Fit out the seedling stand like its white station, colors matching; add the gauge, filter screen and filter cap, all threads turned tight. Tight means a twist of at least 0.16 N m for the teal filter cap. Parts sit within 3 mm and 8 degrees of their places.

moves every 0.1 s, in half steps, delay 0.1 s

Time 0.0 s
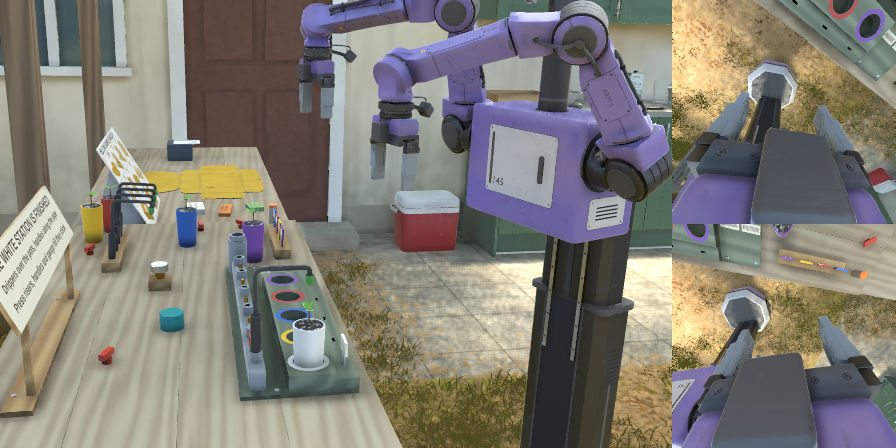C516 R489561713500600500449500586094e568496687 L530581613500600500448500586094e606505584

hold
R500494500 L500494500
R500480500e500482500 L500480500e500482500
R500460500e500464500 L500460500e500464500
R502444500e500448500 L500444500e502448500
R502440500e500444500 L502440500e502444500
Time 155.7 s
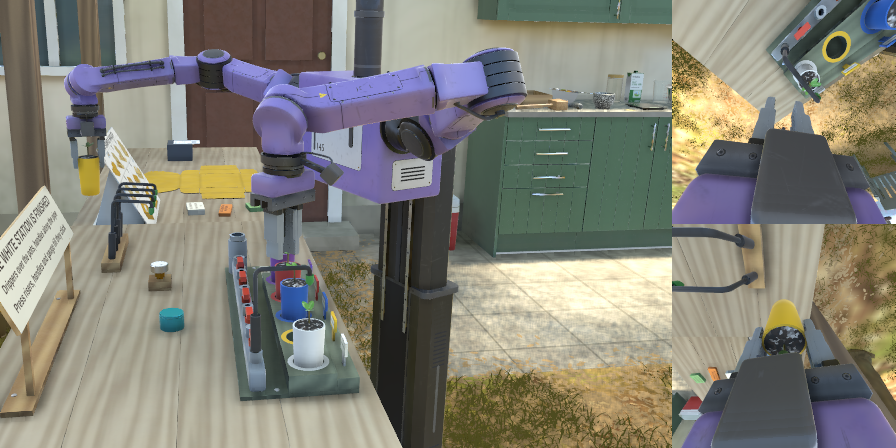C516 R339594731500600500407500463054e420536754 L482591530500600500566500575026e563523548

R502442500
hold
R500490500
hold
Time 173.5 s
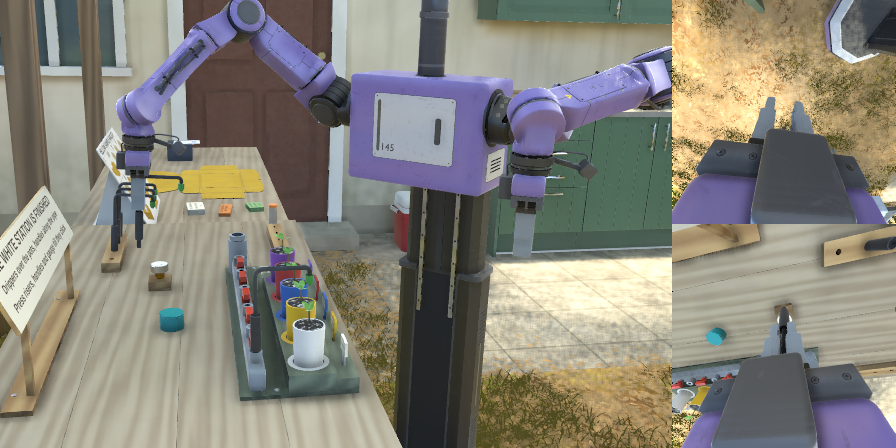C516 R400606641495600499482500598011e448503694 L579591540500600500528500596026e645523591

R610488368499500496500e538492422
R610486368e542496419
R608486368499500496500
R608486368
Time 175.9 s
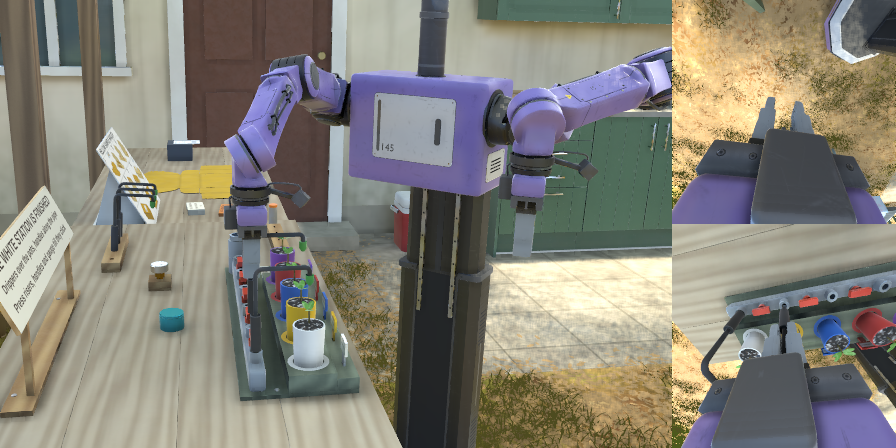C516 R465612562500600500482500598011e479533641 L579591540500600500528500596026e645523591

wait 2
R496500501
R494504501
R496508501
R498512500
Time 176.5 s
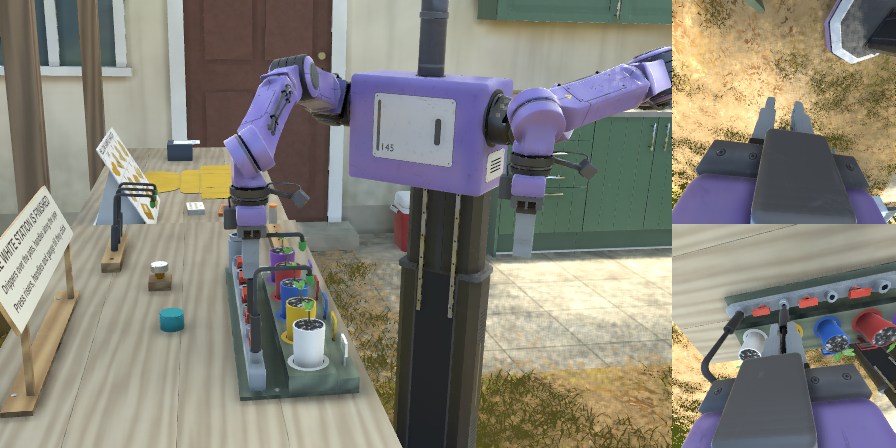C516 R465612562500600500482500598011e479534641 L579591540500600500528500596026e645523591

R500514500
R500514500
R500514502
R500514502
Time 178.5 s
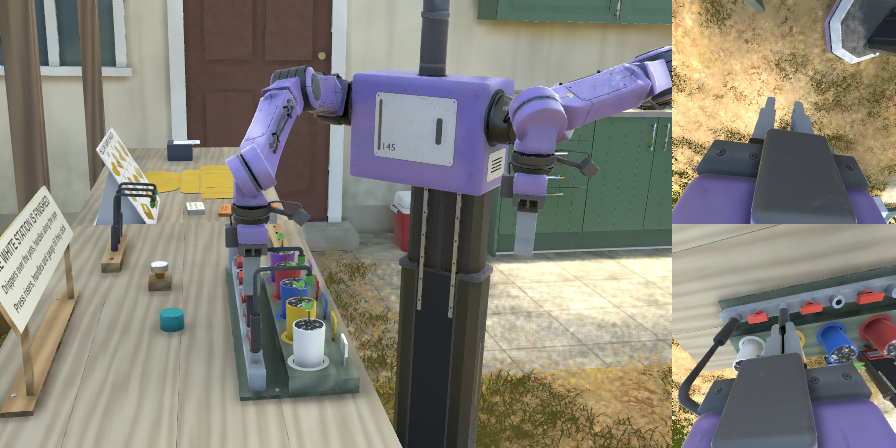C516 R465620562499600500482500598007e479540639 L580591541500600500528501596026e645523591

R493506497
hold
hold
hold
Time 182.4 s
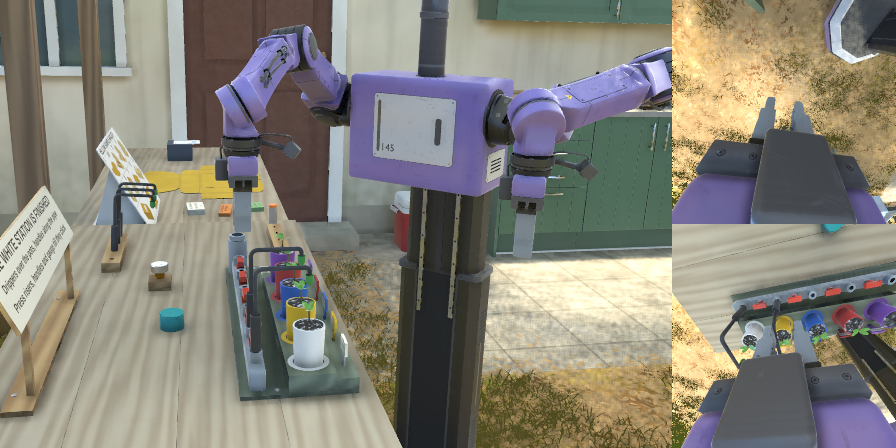C516 R458590571499600499482500598028e475512653 L579592540500600500528500596026e645523591

R400496641500500502500e447424599
R400502641
R400506641
R400506641500500502500
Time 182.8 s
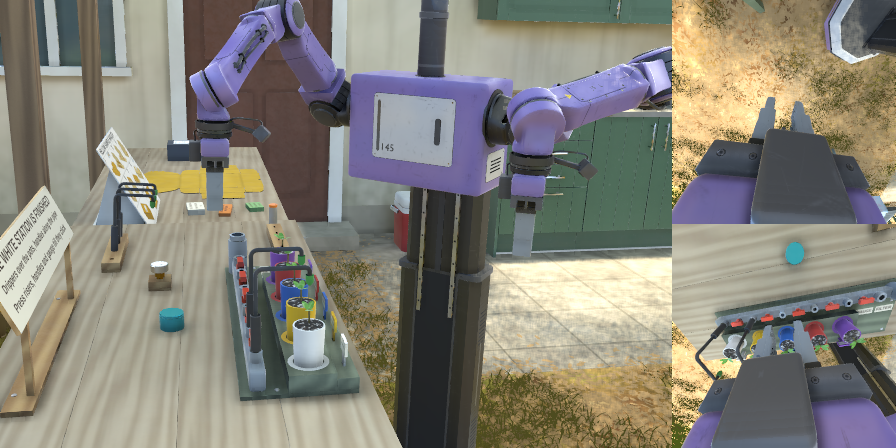C516 R441588593498600499482501598028e467500669 L579591540500600500528500596026e645523591

R400506641
R398506641501500504500e457478597
R398506641
R398508641
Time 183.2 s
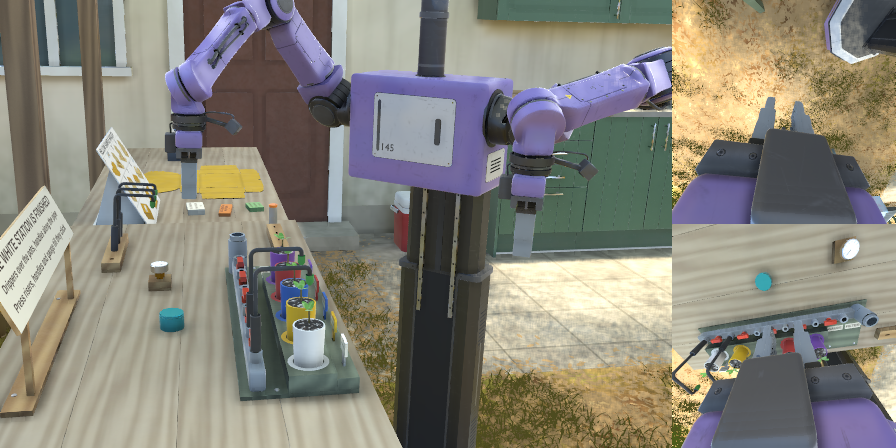C516 R423589619497600498482501598028e460496685 L579591540500600500528500596026e645523591

R398508641
R398508641501500504500
R398506641e468510591
R398506641e470516589
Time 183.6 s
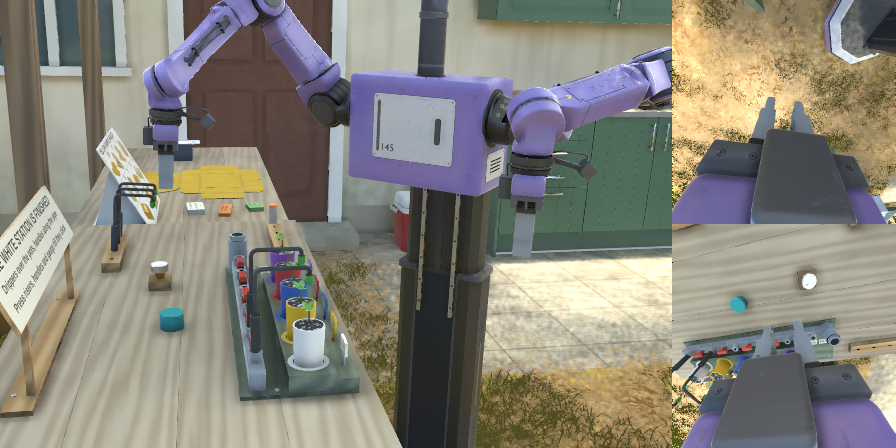C516 R406590641496600498481502598028e455495701 L579591540500600500528500596026e645523591

R396506641503500504503e471522587
R396506643e477522571
R396506643e488514545
R396508643501500504500e493508516
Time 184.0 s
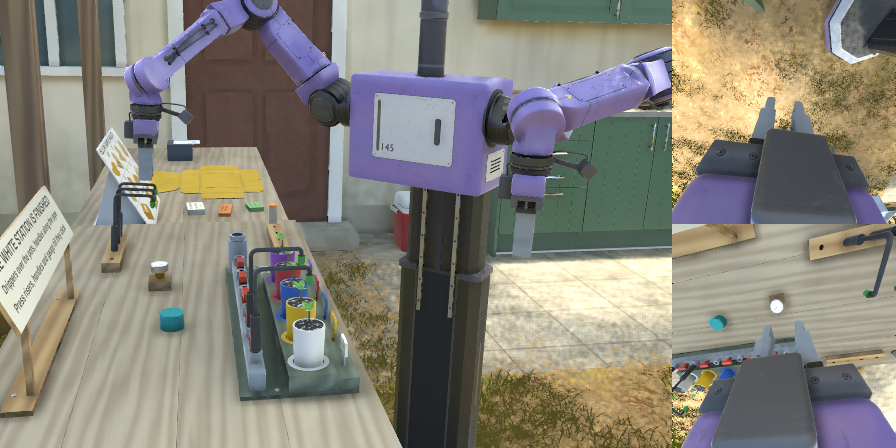C516 R390591664495600498481501598031e450499714 L579591541500600500528500596026e645523591

R396512641e491508494
R401524634e480516481
R409540623e468530480
R428556595e463538487
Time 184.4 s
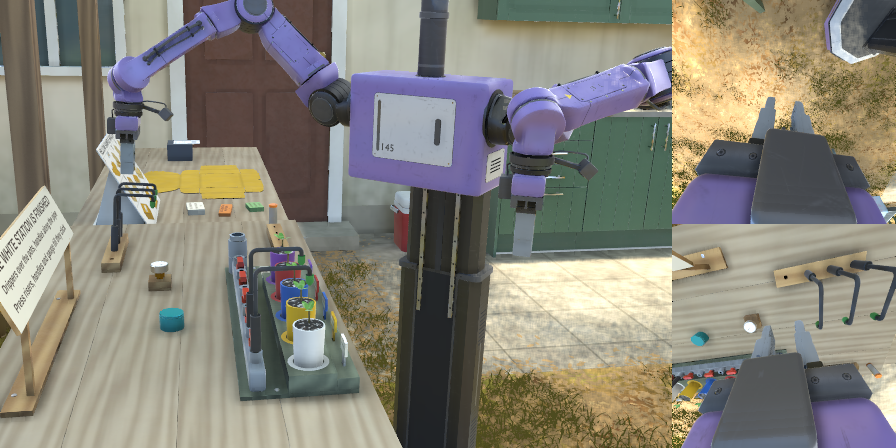C516 R376594683494600497481502598031e448501713 L579591540500600500528500596026e645523591

R451568562
R474560533501500504500
R488544514
R497524505
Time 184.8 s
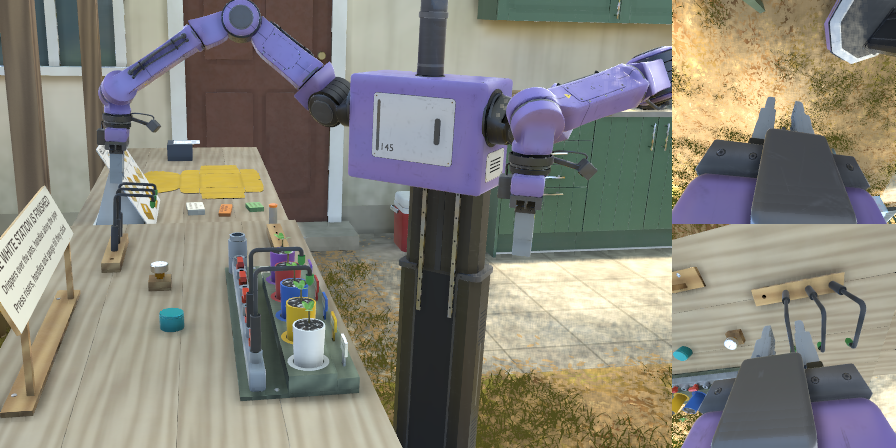C516 R368604694493600497481501598031e442507712 L579591541500600500528500596026e645523591

R500512500
hold
hold
R498502500
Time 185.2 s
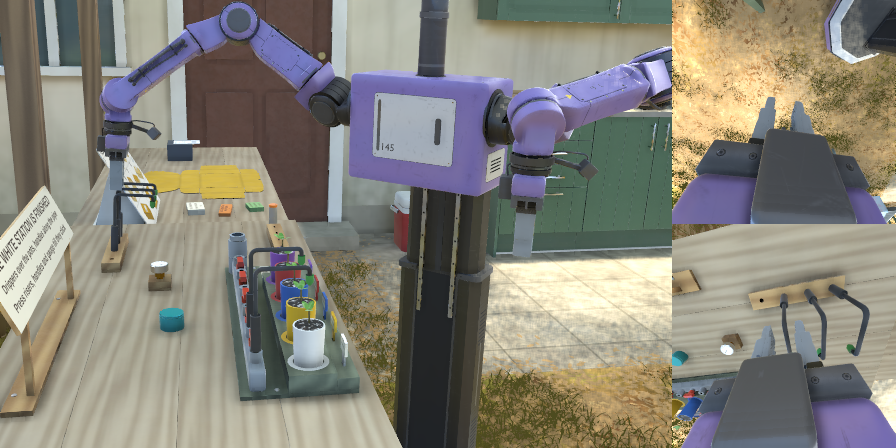C516 R368606694492600498481501598031e442508712 L579591540500600500528500596026e645523591

hold
hold
hold
R496520499502502498500
R492544499
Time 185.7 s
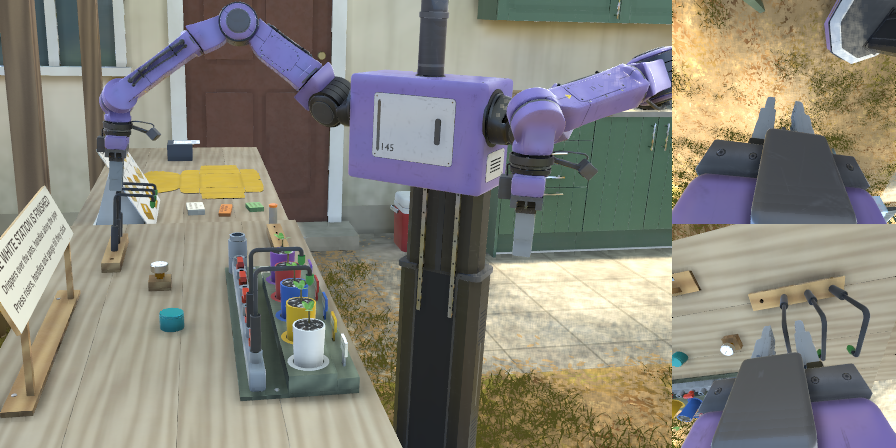C516 R368607694492600498481501598031e441508712 L579591540500600500528500596026e645523591

R489578498
R487600498
R492604499
R494588501500500500500
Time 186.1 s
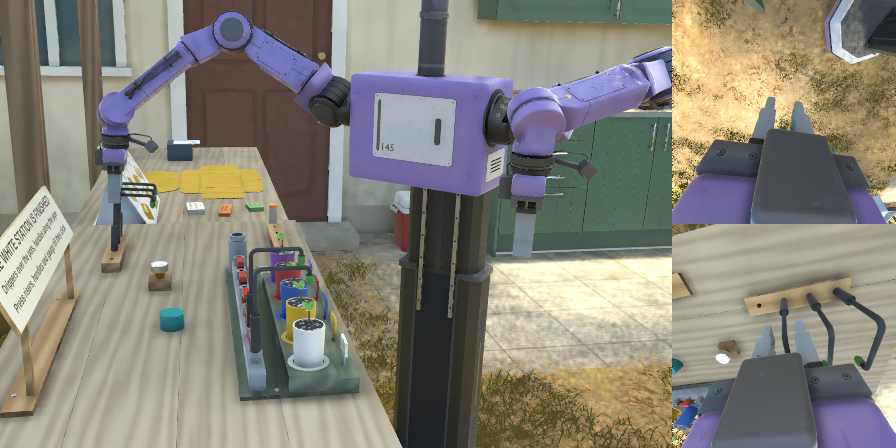C516 R366619693494600499482500598031e436517710 L579591540500600500528500596026e645523591

R496558501
R498530500500500500469
hold
hold
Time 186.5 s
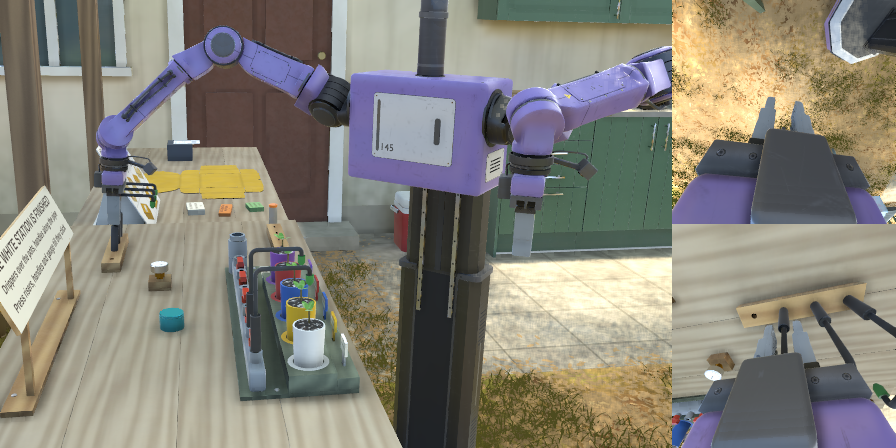C516 R365628693494600499482500598011e433522709 L579591540500600500528500596026e645523591

hold
R500498500
R502478500
R504452499
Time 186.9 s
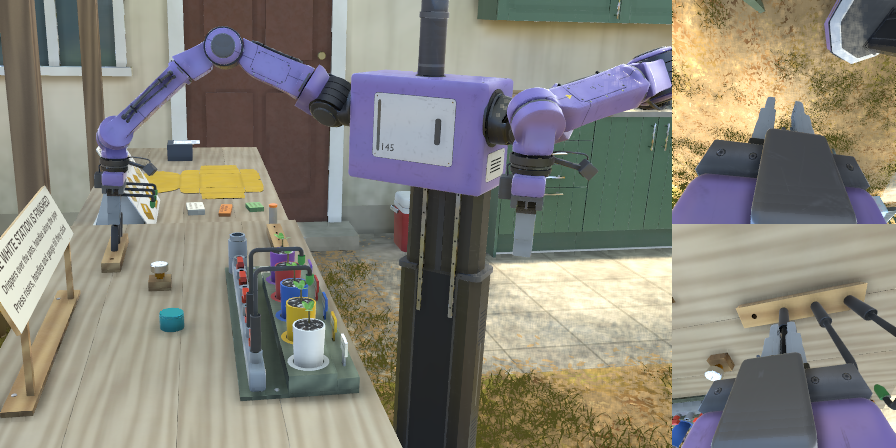C516 R365628693494600499482500598011e433522709 L579591540500600500528500596026e645523591

R509424494
R521414484
R543416457
R562426431e548430475
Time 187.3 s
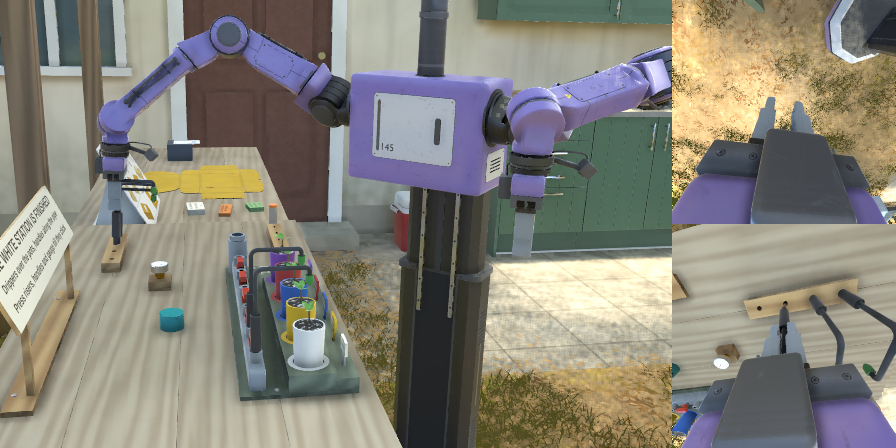C516 R369614690493600498482500598011e438513708 L579591541500600500528500596026e645523591

R582444405502500498500e554432461
R598460390
R606472381501500496500
R609480378
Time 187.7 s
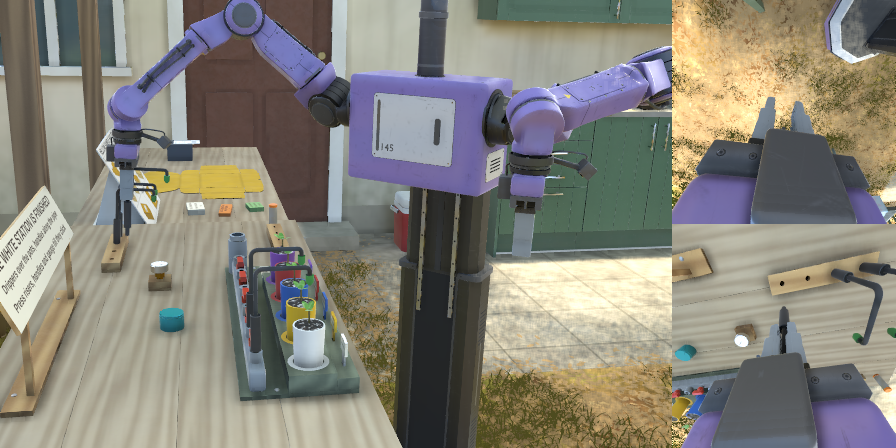C516 R382608675494600499482500598011e447502701 L579591540500600500528500596026e645523591

R609484378
R609488378499500496500
R609488378
R609488378
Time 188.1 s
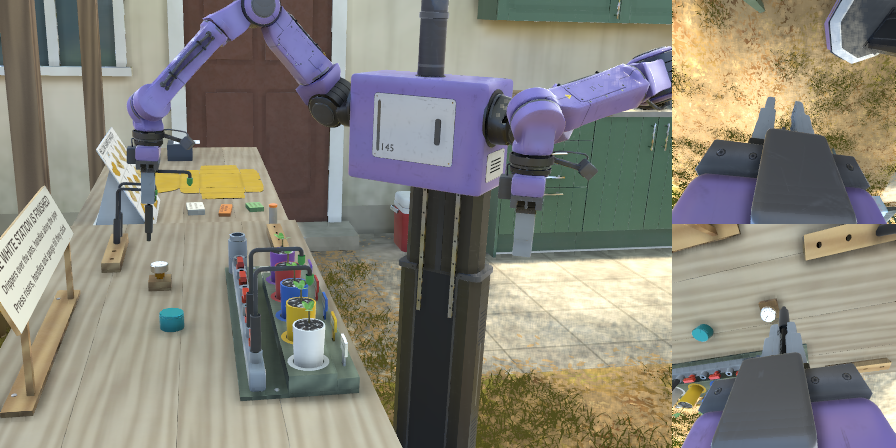C516 R400605655495600499482500598011e457496690 L579591540500600500528500596026e645523591

R609486378499500496500
R609486376
R609486376499498496500
R607486376
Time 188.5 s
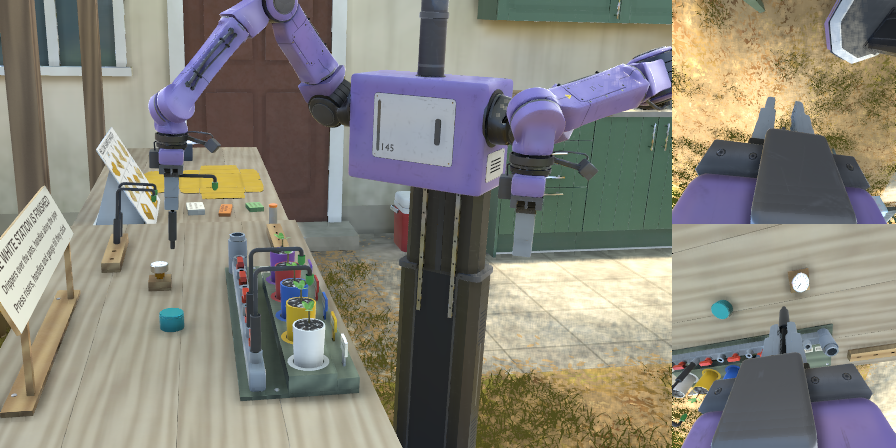C516 R418603635497600500482500598011e467494679 L579591540500600500528500596026e645523591

R608486378499500496500
R608486378e549510444
R609486378499500496500
R609488378
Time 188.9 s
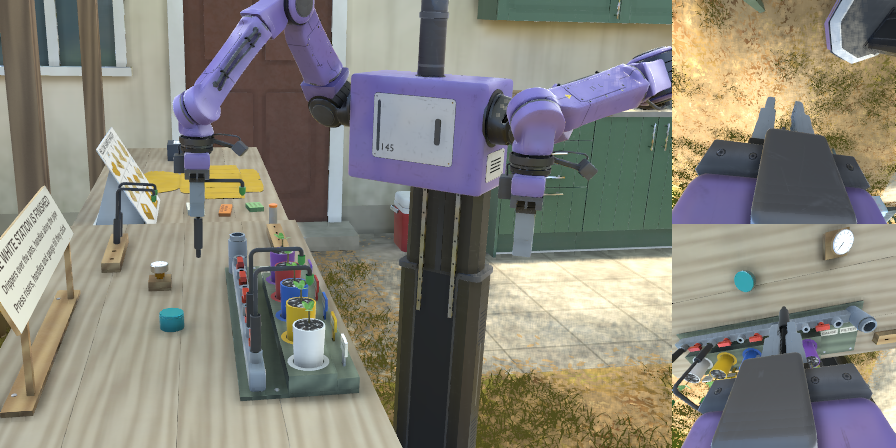C516 R435600615498600500482500598011e476495670 L579591540500600500528500596026e645523591

R608492378
R606500381500500498500
R598518390
R584538405500500498500e518552442
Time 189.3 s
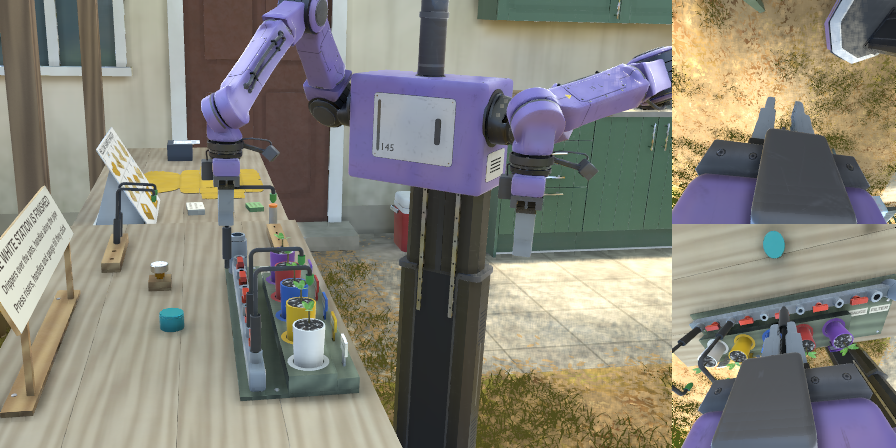C516 R453600595499600500482499598011e484501659 L579591540500600500528500596026e645523591

R557554434e496550454
R532560464
R512550486
R503534495
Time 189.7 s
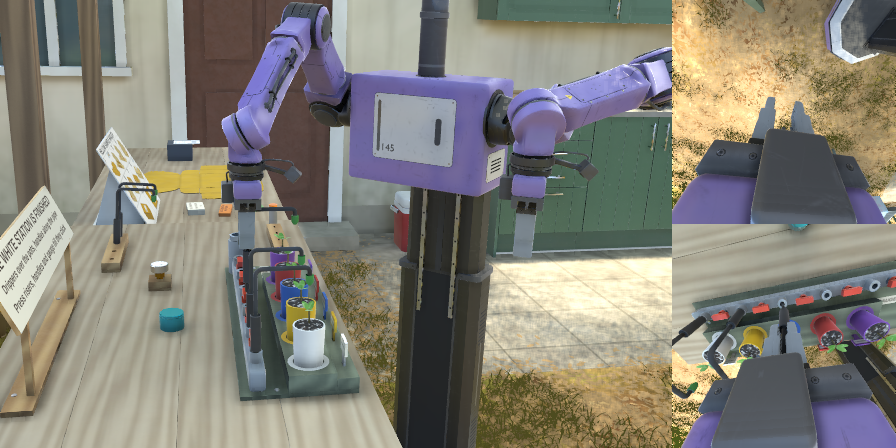C516 R461610587500600500482500598011e484508653 L579591540500600500528500596026e645523591

R500518500
R500508500
hold
R498502500
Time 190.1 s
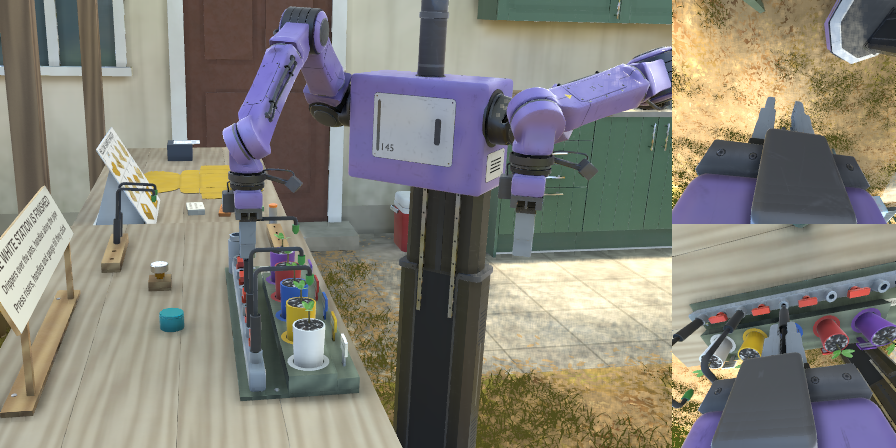C516 R461611586499600500482500598011e484509652 L579591540500600500528500596026e645523591

hold
hold
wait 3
R498502500
R496506501
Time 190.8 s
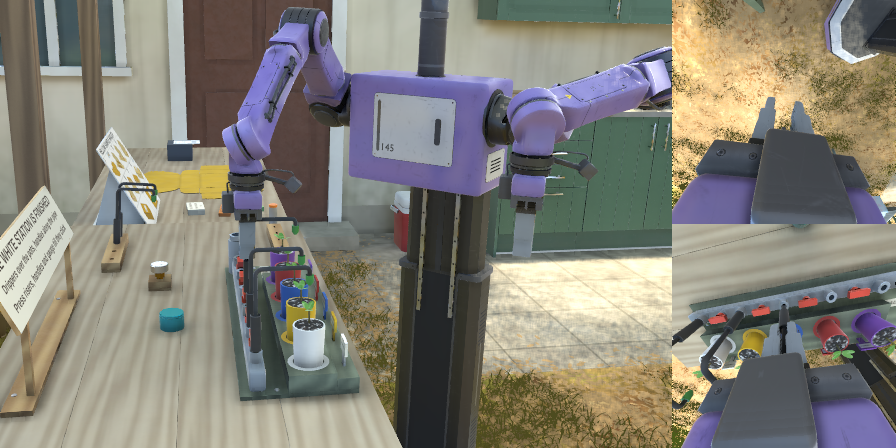C516 R460612586499600500482500598011e483509652 L579591540500600500528500596026e645523591

R496510501
R498512500
R500514500
R500514500
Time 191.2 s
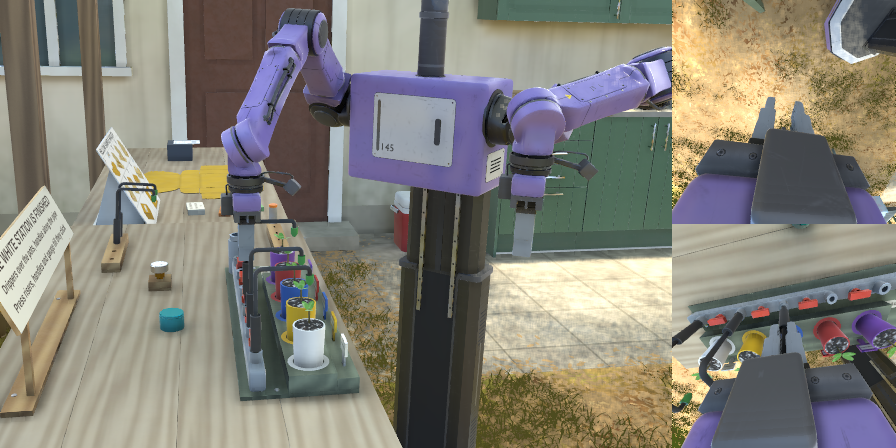C516 R460613587499600500482500598011e483510651 L579591540500600500528500596026e645523591

R500514500
R500514500
R500516502
R500516502
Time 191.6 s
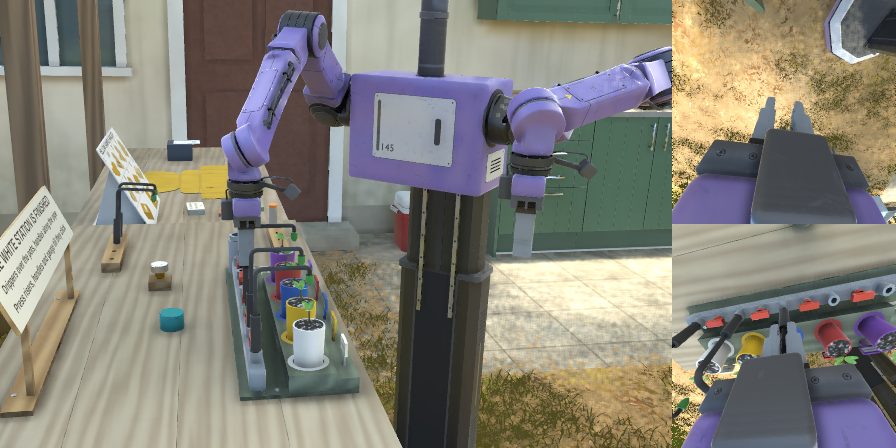C516 R460616586499600500482500598011e483511650 L579591540500600500528500596026e645523591

R500516502
R500514500
R500514500
R500514500
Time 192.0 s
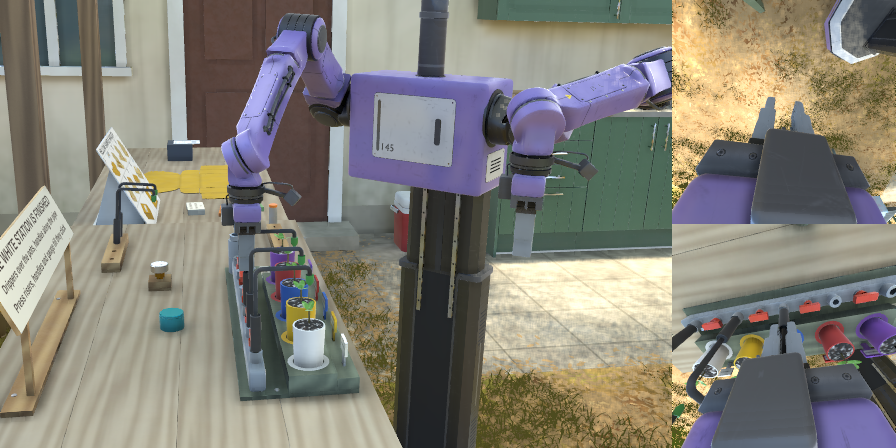C516 R460618586499600500482500598011e482513650 L579591540500600500528500596026e645523591

R500518500
R500522500
R498528500
R498532502
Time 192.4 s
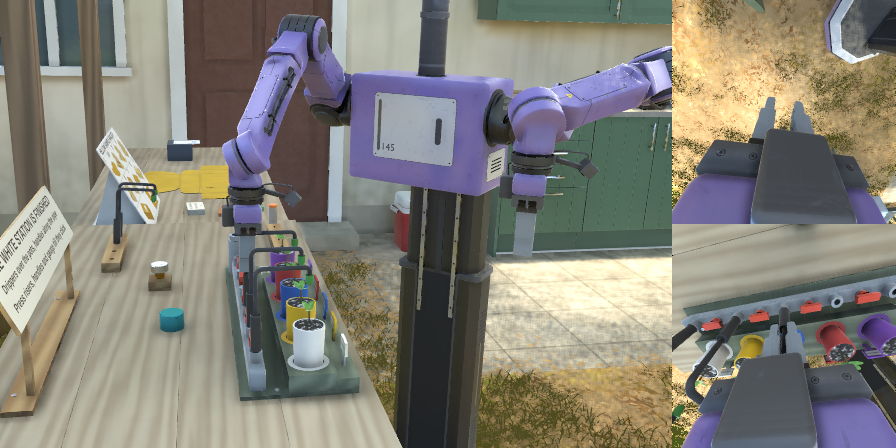C516 R460618586499600499482501598011e482513649 L579591541500600500528500596026e645523591

R498536502
R496530501
R496536501
R496540501
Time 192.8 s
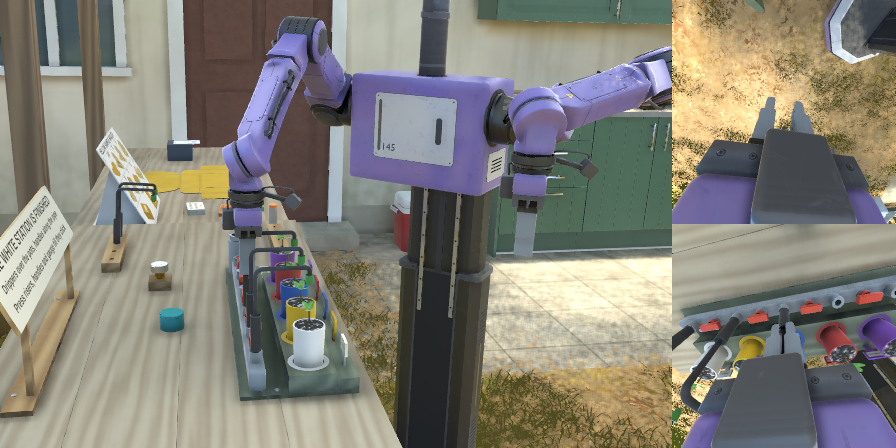C516 R460620586500600500482500598007e482514649 L580591541500600500528500596026e645523591

R495504495
R496504499
hold
R496504499500500500500
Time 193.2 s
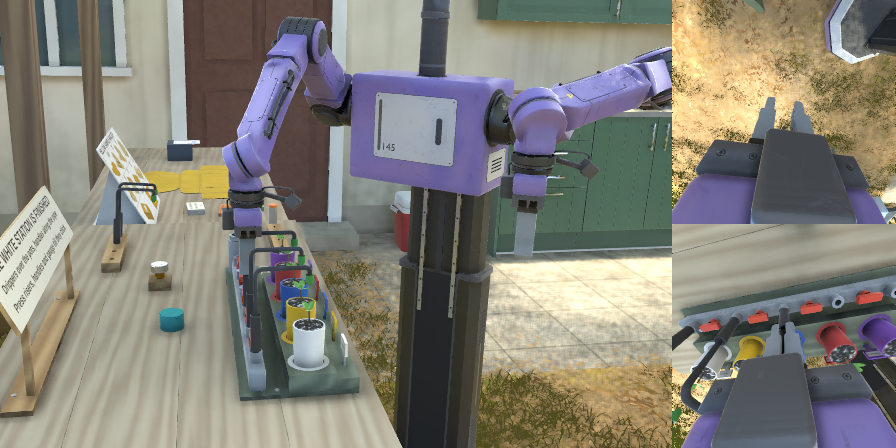C516 R460620586500600500482500598007e482514649 L579591541500600500528500596026e645523591

hold
hold
R496500501
R496498501
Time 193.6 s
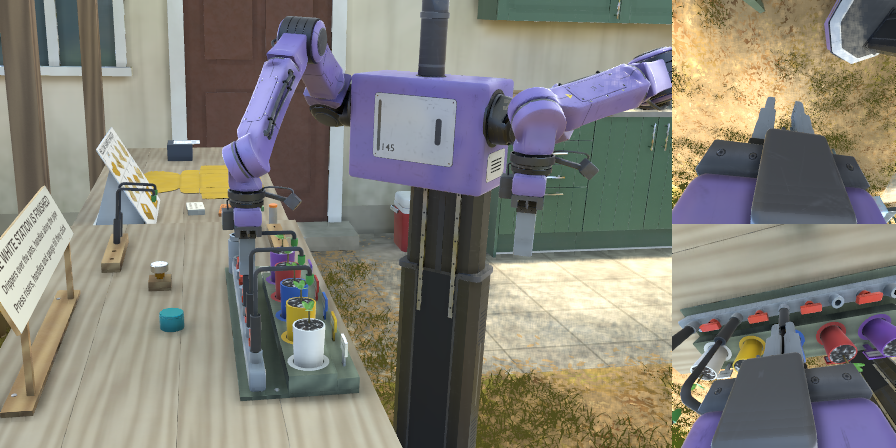C516 R460620586500600500482500598007e482514649 L579591541500600500528500596026e645523591

hold
R496496501
hold
hold
R498500500
hold
hold
hold
R500500500
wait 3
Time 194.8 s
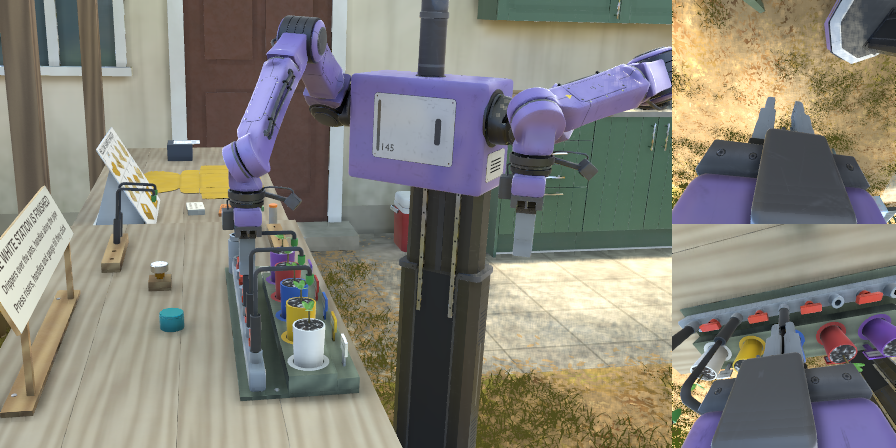C516 R460620586500600500482500598007e482513649 L579591540500600500528500596026e645523591

R498500500500500500521
hold
hold
hold
hold
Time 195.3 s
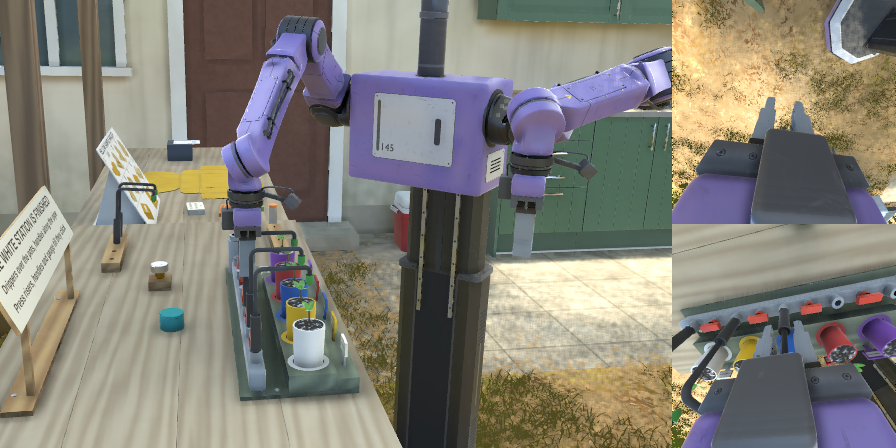C516 R460620586500600500482500598028e482513649 L579591540500600500528500596026e645523591

R500484500
R498456500
R498424500
R498400502
R501392504
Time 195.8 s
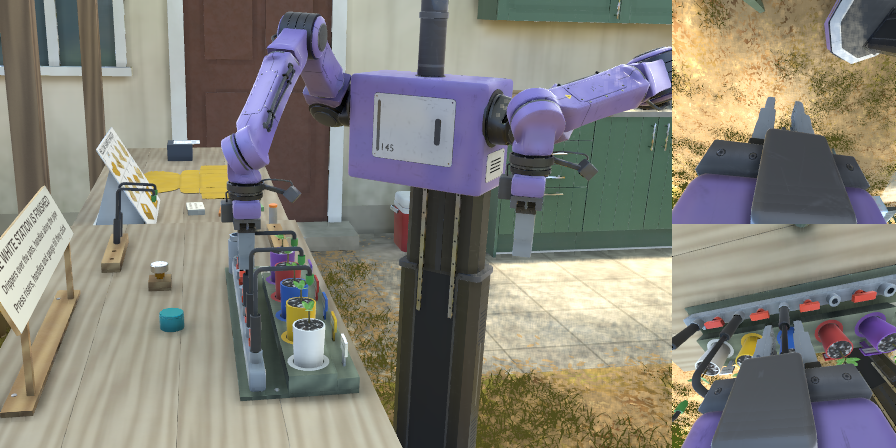C516 R460612586499600500482500598028e483508653 L579591540500600500528500596026e645523591

R497394505
R484406521
R464420545
R441438576
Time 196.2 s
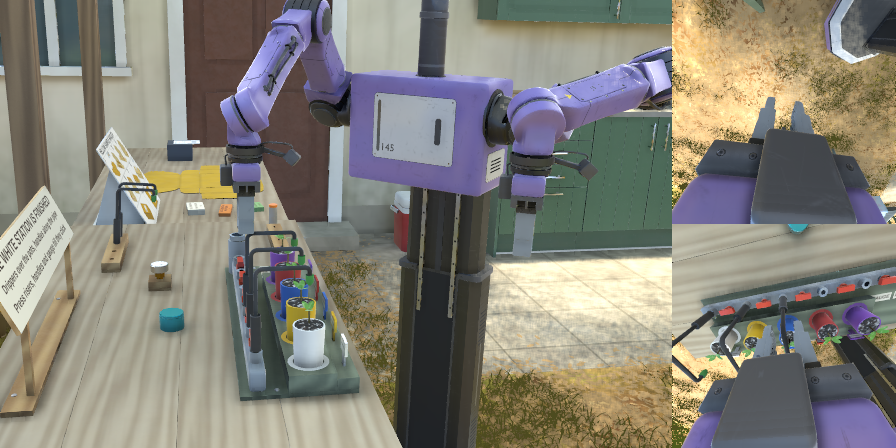C516 R459595588499600500482500598028e484500660 L579591540500600500528500596026e645523591

R420458604
R409478621500500502500
R402494630
R400502630
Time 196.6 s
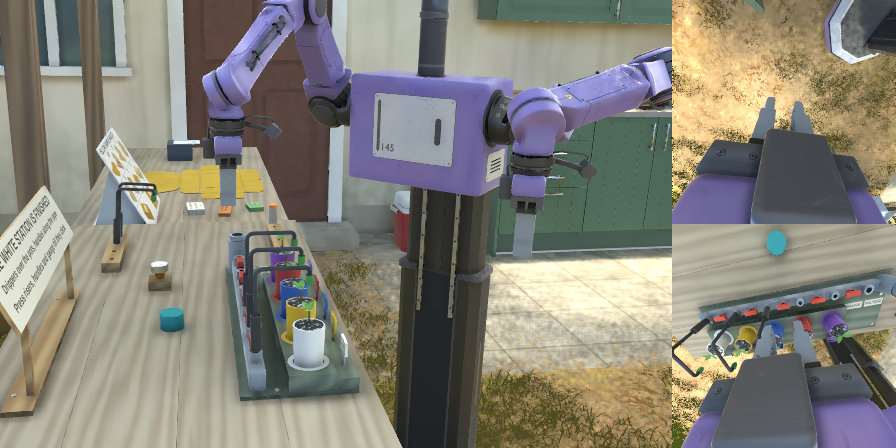C516 R446588604499600499482500598028e479493672 L579591540500600500528500596026e645523591

R400504630500500502500
R400506630
R401506632501500504500
R399506633e457492575
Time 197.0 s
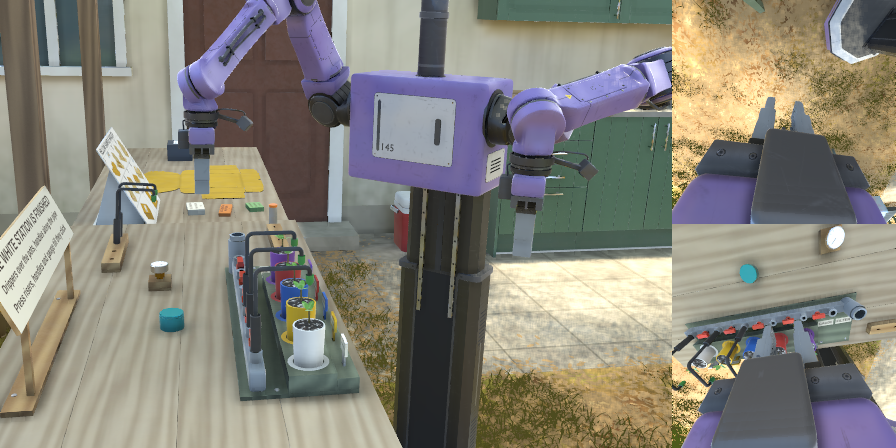C516 R428589628498600499482501598028e473489684 L579591540500600500528500596026e645523591

R399506633501500504500
R399506633
R398506631
R398506631501500504500
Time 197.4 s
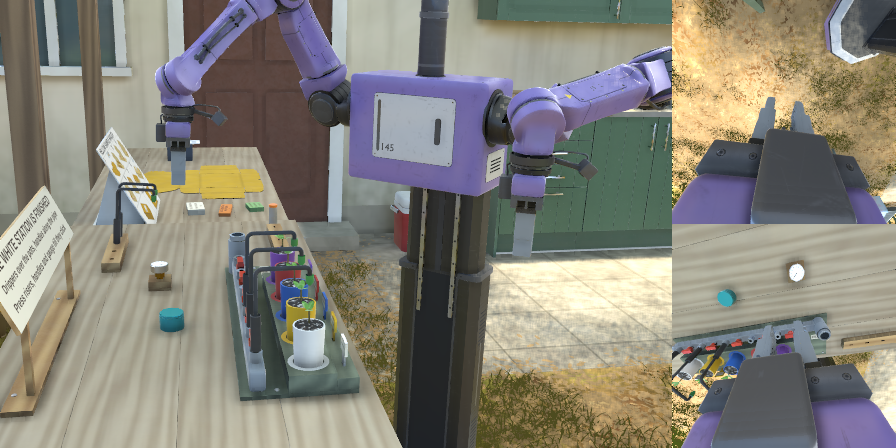C516 R411590649497600498482501598028e466489697 L579591540500600500528500596026e645523591

R398506631
R399506633e469514542
R399506633501500504500e474516515
R399506633e476516490
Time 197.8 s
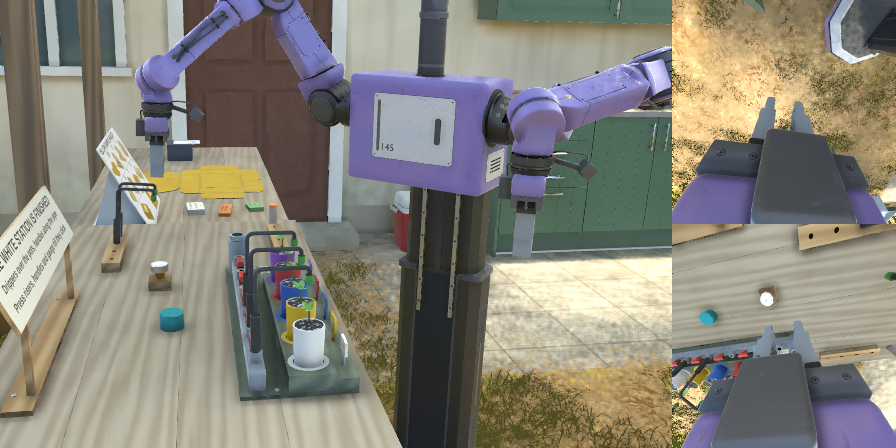C516 R395591671496600498482501598028e460491705 L579591541500600500528500596026e645523591

R399504633501500504500e468524492
R396506631501500504500e457532496
R396512631501500504500e446542514
R403526624501500504500
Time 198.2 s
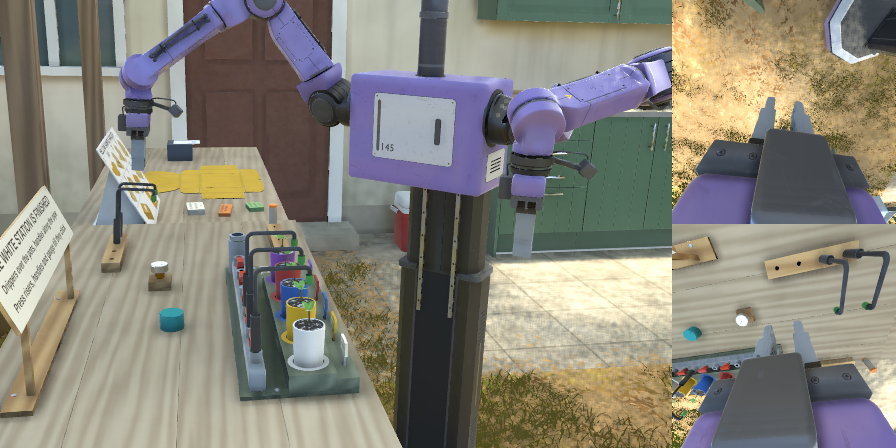C516 R380592689495600498482501598028e453496705 L579591540500600500528500596026e645523591

R413544614501500504500
R433560588
R457566555
R477558527
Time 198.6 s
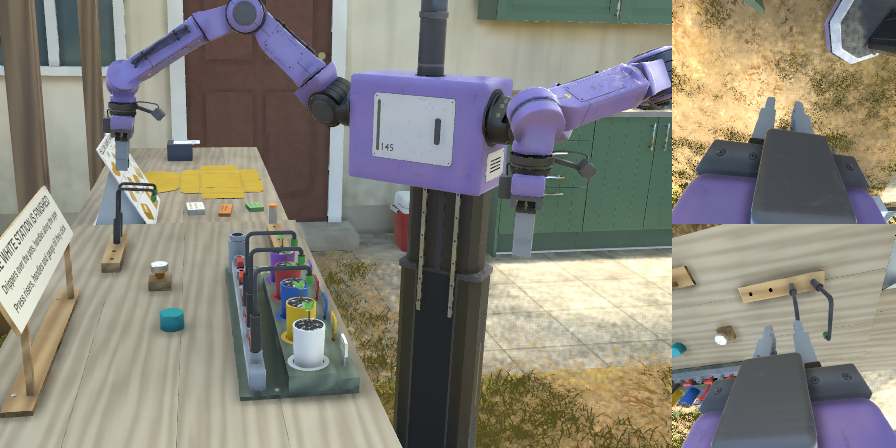C516 R367599707494600497481502598028e444506711 L579591541500600500528500596026e645523591

R489542508
R496524501
R498512498
R500506500
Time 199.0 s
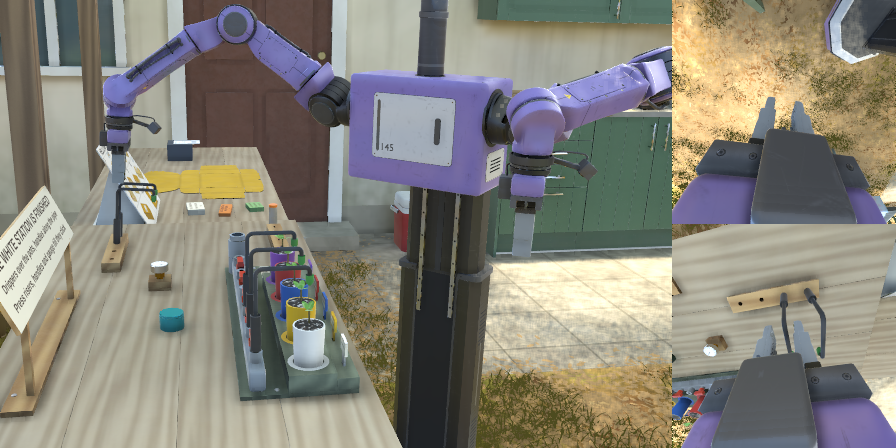C516 R365606708493600498481501598028e441509711 L579591540500600500528500596026e645523591

hold
hold
hold
R500502500
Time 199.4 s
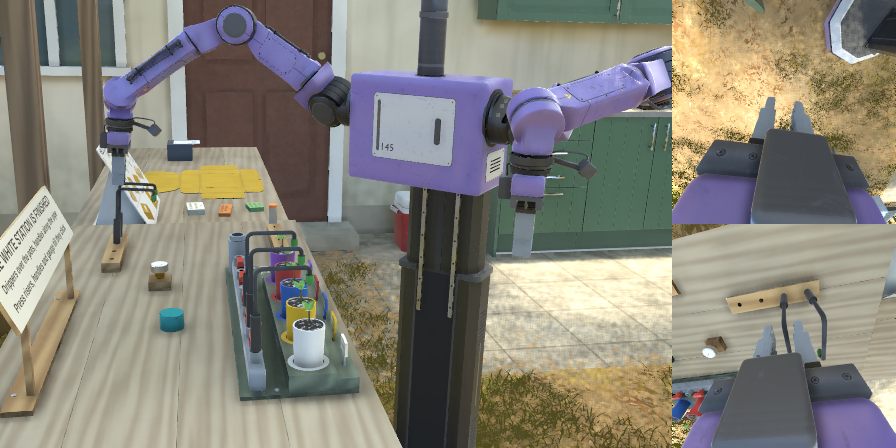C516 R365607708493600498481501598028e441509711 L579591540500600500528500596026e645523591

R496520501
R492546499502500498500
R489578498
R489600498
R492602499
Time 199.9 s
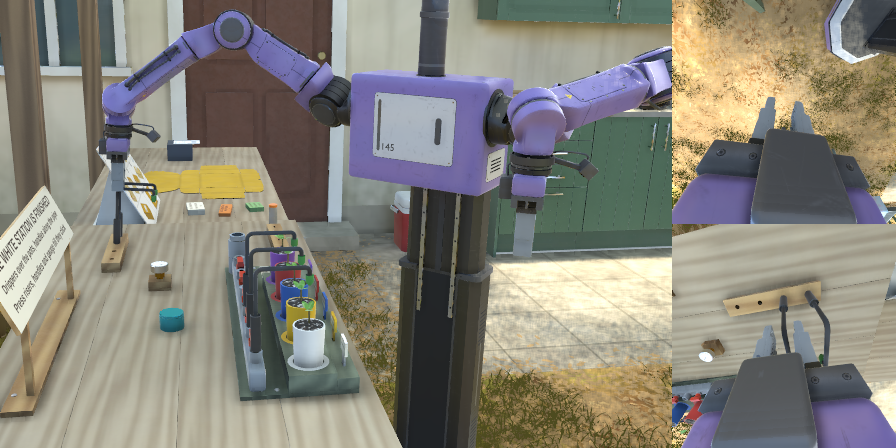C516 R364617708494600499481500598028e437515710 L579591540500600500528500596026e645523591

R494586499
R496556501
R500528500500500502472
R500510500
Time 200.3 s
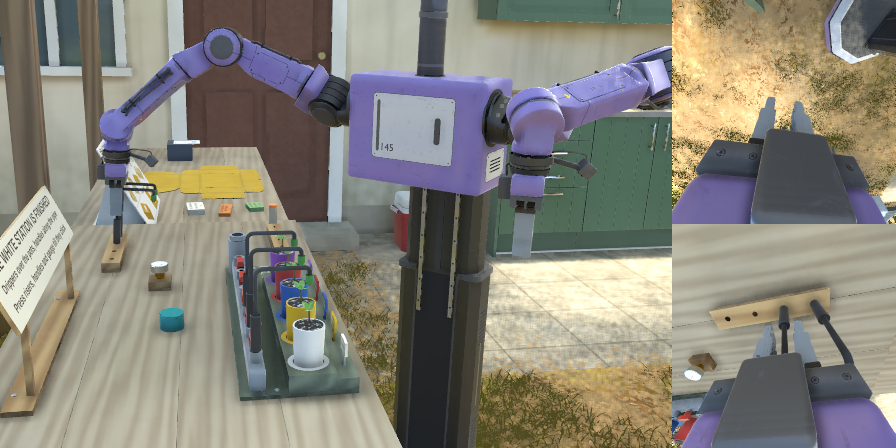C516 R363628708494600499482500598025e433523710 L579591540500600500528500596026e645523591

hold
hold
R502498500
R502476502
